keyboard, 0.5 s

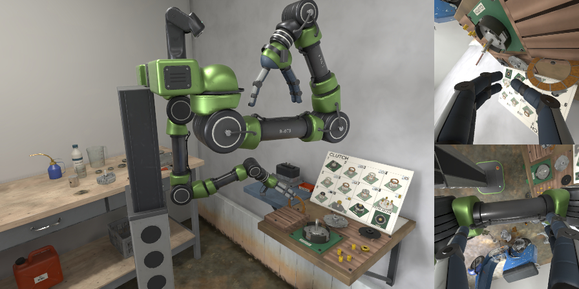R 164 89 778, 0 100 0, 94 0 35, 126, tips 0 -75 146, 12 74 147, -12 74 147. L 331 590 1161, 79 51 -34, 10 44 89, 13, tips 0 16 145, 12 -15 147, -12 -15 147. Base. Camera 1576, -1 27 96, 100 4 0

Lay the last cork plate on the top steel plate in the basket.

L> d7 r3 w34 i11 e17 j1 x1
